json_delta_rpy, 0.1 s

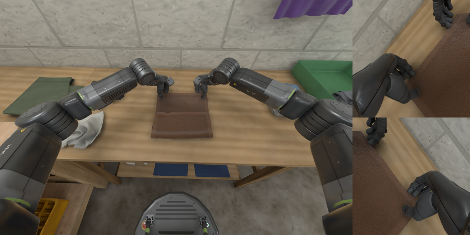R 642 -124 800, 1 0 -100, 93 37 1, 30, tips 15 24 124, 21 69 126, 4 69 125, -12 70 122, -27 72 110. L 639 66 800, 1 -1 -100, -93 38 -2, 30, tips 15 -24 124, 21 -69 126, 4 -70 125, -13 -70 121, -28 -72 109. Base. Head 0 46. Camera 144 0 1272, 59 0 -81, 0 -100 0

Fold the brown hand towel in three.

{"right": {"position": {"x": 0.0, "y": 0.0, "z": -1.0}}, "left": {"position": {"x": 0.0, "y": -0.1, "z": -1.0}}}
